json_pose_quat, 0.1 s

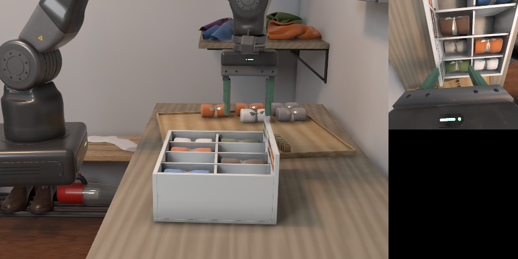R 548 -230 158, 0 0 -100, -99 11 0, 72. Base. Camera 363 -1267 419, 7 96 -28, 100 -7 0
{"arm": {"position": [0.548, -0.230, 0.158], "rotation": [0.000, -0.665, 0.747, 0.000], "gripper": 0.072}, "base": [0.000, 0.000, 0.000]}

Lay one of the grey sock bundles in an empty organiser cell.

{"arm": {"position": [0.567, -0.181, 0.159], "rotation": [0.000, -0.674, 0.739, 0.000], "gripper": 0.095}}
